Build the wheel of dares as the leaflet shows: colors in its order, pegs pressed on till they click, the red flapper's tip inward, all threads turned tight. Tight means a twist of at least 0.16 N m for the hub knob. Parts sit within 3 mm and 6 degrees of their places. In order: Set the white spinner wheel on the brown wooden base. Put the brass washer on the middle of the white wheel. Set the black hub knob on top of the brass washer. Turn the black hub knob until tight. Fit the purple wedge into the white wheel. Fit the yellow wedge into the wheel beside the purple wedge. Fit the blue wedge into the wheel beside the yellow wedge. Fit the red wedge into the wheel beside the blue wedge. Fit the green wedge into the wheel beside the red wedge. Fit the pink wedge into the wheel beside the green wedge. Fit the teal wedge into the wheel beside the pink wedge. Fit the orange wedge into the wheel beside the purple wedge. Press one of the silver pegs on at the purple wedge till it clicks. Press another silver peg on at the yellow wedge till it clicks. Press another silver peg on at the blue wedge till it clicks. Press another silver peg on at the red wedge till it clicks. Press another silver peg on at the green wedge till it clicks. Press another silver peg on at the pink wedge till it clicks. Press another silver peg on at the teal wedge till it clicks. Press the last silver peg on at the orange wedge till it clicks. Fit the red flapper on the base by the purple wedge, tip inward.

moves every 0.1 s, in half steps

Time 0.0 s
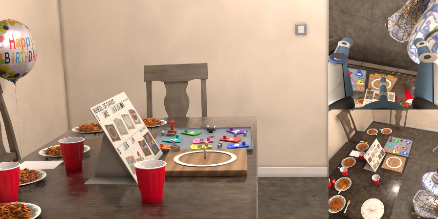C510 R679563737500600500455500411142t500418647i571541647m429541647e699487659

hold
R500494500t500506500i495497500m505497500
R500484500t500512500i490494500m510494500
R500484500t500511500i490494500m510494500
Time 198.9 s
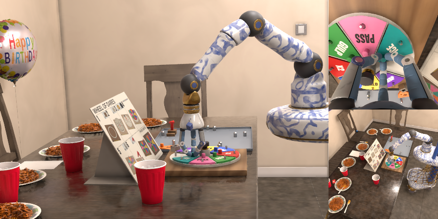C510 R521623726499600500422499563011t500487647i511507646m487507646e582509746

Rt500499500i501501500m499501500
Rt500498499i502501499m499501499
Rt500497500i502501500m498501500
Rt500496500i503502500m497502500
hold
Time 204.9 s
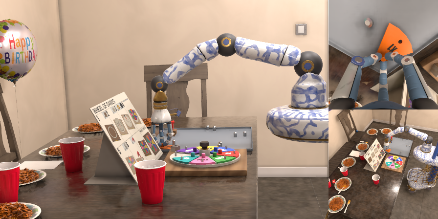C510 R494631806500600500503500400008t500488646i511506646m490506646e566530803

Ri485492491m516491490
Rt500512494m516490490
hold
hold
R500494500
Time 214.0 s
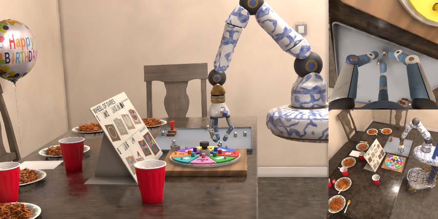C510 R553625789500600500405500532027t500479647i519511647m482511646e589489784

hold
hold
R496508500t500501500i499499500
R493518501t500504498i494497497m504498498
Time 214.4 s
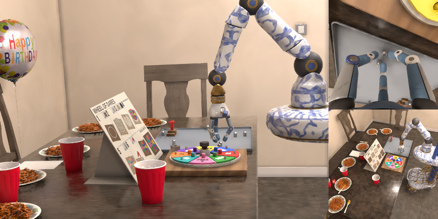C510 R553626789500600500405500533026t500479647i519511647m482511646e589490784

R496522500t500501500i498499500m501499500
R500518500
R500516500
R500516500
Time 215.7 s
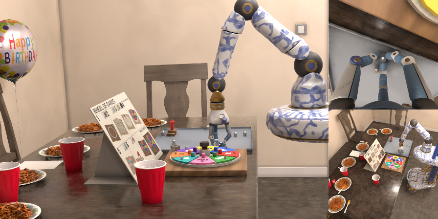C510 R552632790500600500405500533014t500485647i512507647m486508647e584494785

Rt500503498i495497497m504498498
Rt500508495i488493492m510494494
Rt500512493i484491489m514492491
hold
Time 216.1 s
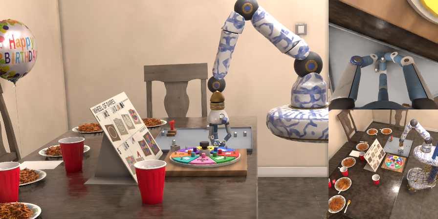C510 R552632790500600500405500533009t500487646i510506646m488506646e584494785

Rt500513493i484490489m516492490
Ri484489489m516491490
Rt500514493
Ri483489489
hold
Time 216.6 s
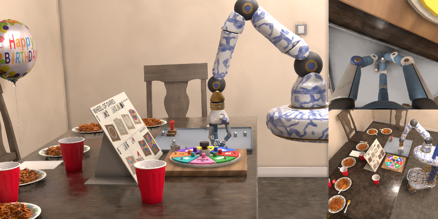C510 R552632790500600500405500533009t500487646i510506646m488506645e584494785

R500494500
R500490500
R502484501
R502478501
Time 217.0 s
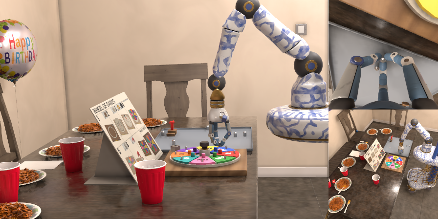C510 R552630790500600500405500533009t500487646i510506646m488506645e586493785

R497462497
R491446491500498500500
R476434476500494500500
R457430460500486500500t500515492i481487487m519490488
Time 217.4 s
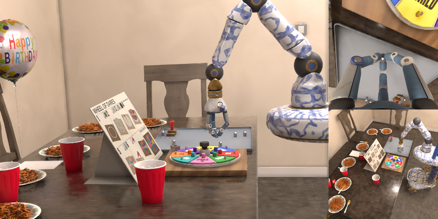C510 R549618786500600500404500529009t500487646i510506646m488506645e592487783

R439430446500476500500t500517490i479486484m521488485
R432434438500468500500t500519488i477485482m523487483
R423458429500464500500
R417484422500464500500t500519489m522487484
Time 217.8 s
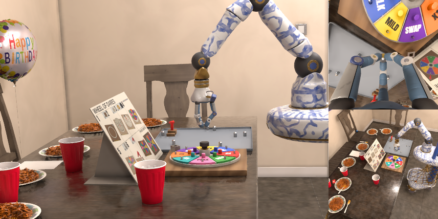C510 R533606772500600500400500506008t500487645i510506646m489506645e593486778

R420506426500468500500
R428520432500474500500
R442530445499484502500
R456536458499492502500
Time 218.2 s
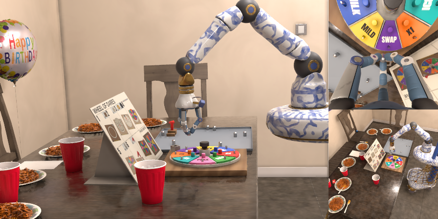C510 R519611759501600500400501490008t500487645i510506646m489506645e583497772

R474538475
R487534490
R495520497t500516491i480486485m520489487
Rt500513493i484488489m515491490
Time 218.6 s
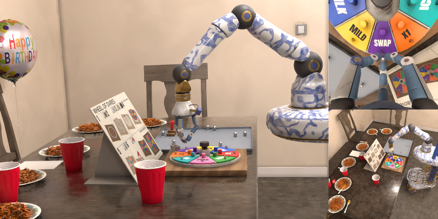C510 R516617757500600500401500489008t500487645i510506646m489506645e578503770

hold
R502500501
hold
R503504499
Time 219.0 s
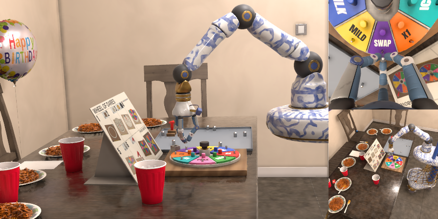C510 R516617757500600500401500489009t500487646i510506646m489506645e578503770

R504510500499500502500
R504512500
R502510501
R500510500
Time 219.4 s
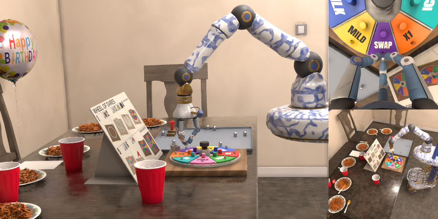C510 R517619757499600500401499489009t500487646i510506646m489506645e578503770

R500512500
R500512500
R500510500
R500506500
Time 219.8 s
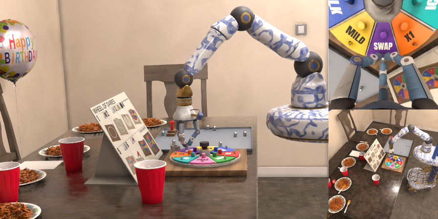C510 R517621757499600500401499489009t500487646i510505646m489506645e577504770

Rt500516492i482487487m517490489
Rt500518491i479486485m520488487
Rt500520488i477485482m522487484
R500504500t500522487i475484480m524486482
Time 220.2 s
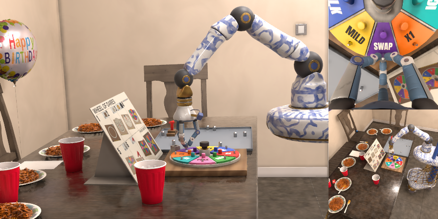C510 R517621757499600500401499489008t500487646i510505646m489506645e577504770

R500510500t500522486i474483479
R500514500t500522486i474483478m525485480
R500516500t500523486i473482478m526485480
R500518500t500523485i472482476m527484479
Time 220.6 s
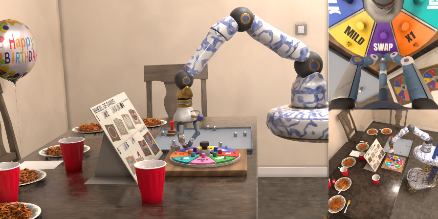C510 R517623757499600500401499489008t500488645i510505645m489506644e576505770

Rt500524484i471481475m528484478
Rt500525484
R500502500m528483477
R500496500i470481474
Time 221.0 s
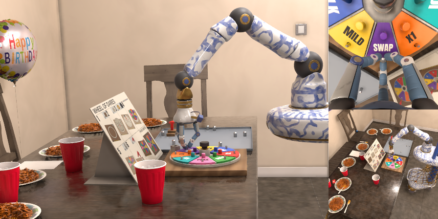C510 R517623757499600500401499489008t500488645i510505645m489506644e576505769

R500496500
Rt500523486i472482477m526484480
Rt500524485i472481476m527483479
Rt500525484i470481474m528483477
Rt500520488i477485482m522486484
Rt500507497i491494495m508495496
Rt500499500i501500500m499500500
Rt500499500i501501500m499501500
Rt500499499i501501499m499501499
Rt500498499i501501499m499501499
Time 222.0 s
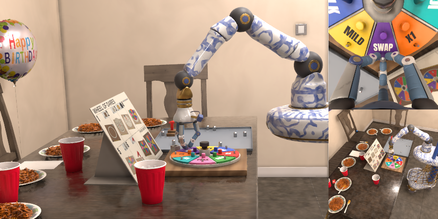C510 R517623757499600500401499489013t500485646i512507646m487507645e576505770

Rt500497499i503502499m497502499
Rt500497500i503501500
Ri504502501m498501501
Rt500498501i503502501m498501502
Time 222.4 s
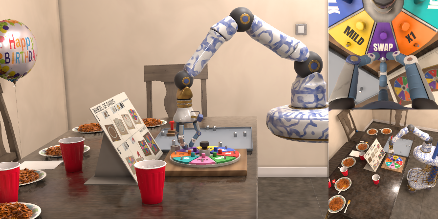C510 R517623757499600500401499489019t500482645i515508645m485509644e576505770

Rt500498501i503502501m498501502
Rt500498501
hold
hold
R500494500m499501500
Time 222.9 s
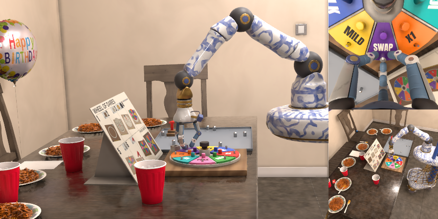C510 R517623757499600500401499489024t500480646i518510646m483510647e576505770

R500488500
R500484500
R501478503t500499500i501501500
R507462508
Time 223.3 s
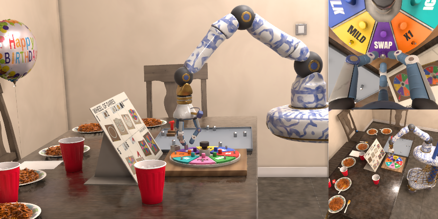C510 R517619757499600500401499489026t500479646i518510646m482511647e578503770

R518448519
R541446545
R561452572
R576466588501500498500
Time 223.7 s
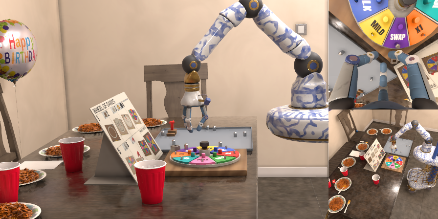C510 R527608768498600500401498489027t500479646i519511646m482511647e587492775

R582482595
R585494598
R583504598
R573530586
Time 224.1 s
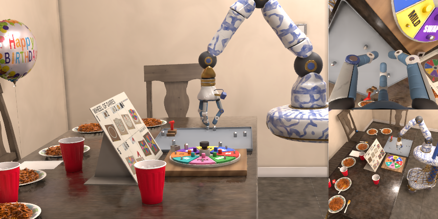C510 R545608788498600500401498489027t500479646i519511646m482511647e598483785

R561556572
R547566555
R534564540
R521554525
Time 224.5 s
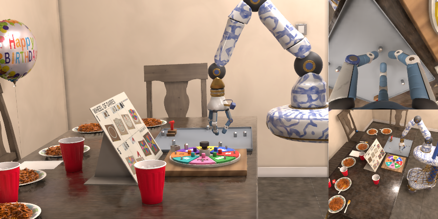C510 R554621799499600500401499489027t500479646i519511646m482511647e594486792

R511542514
R506522505
R502508501
hold
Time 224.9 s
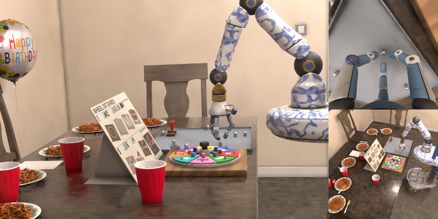C510 R555626800499600500401499489027t500479646i519511646m482511647e591489794

hold
R500506500t500501500i499499500m501499500
R498516499t500503499i496497498m504497498
R498520499t500501500i499499500m501499500
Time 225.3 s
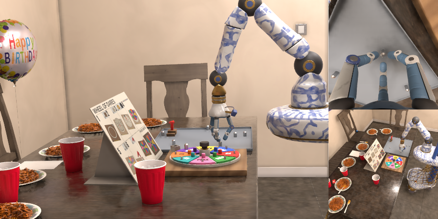C510 R555628800500600500401500489022t500480646i517509646m484509646e589490794

R500518500t500503499i495497498m505497498
R500516500t500500501i501501501m499501501
R500516500
R500512500
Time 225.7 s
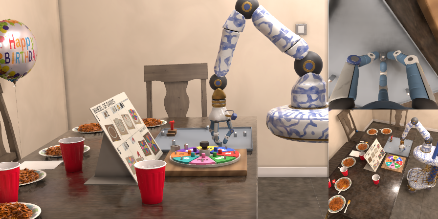C510 R555631800500600500401500489022t500480647i517510646m484510646e587493794

R500508500
hold
hold
Rt500503500i498499500m502499500
Rt500506500i496498500m504497500
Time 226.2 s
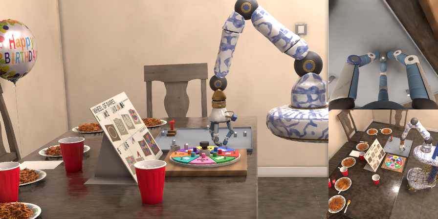C510 R555632800499600500401499489022t500481647i517510646m483510647e586494794

hold
Rt500505500i496498500m504497500
Ri496497500m504498500
Rt500504498i495497498m505497498
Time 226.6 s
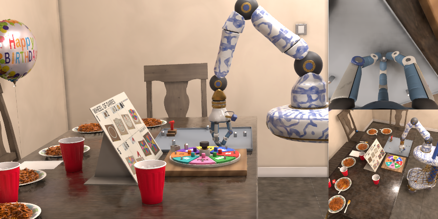C510 R555632800499600500401499489012t500487647i513508647m487507647e586494794

Rt500512493i486492491m514492491
Rt500517490i480489486m521488485
Rt500514492i483490489m518490488
Rt500515492i482489488m519489487
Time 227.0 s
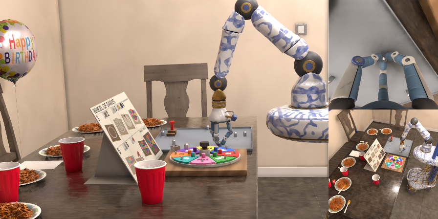C510 R555632800499600500401499489009t500489646i511507646m489506646e586494794

Rt500516491i480489487m521488486
Ri480488486m521488485
hold
hold
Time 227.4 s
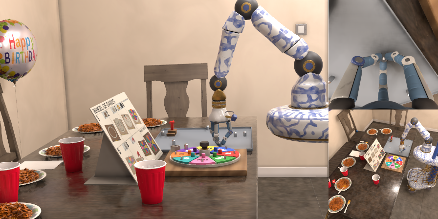C510 R555632800499600500401499489009t500489646i511506646m489506646e586494794

R500494500
R500490500
R502484501
R501478498
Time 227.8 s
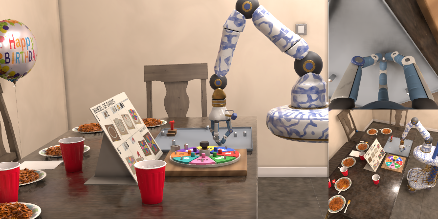C510 R555630800500600500401500489009t500489646i512506646m489506646e587492794

R497460492
R491444481501500498500
R482430459
R472424436
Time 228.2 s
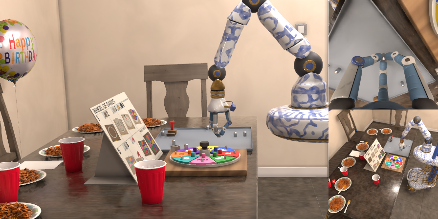C510 R553619795500600500401500489009t500489646i512506646m489506646e594486790

R464426420
R460440409
R455472402
R455504402
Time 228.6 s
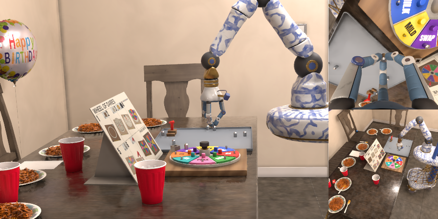C510 R544607777500600501401500489009t500489646i512506646m489506646e598483780

R462528416
R473536435t500517490i479489485
R484540462
R492536483
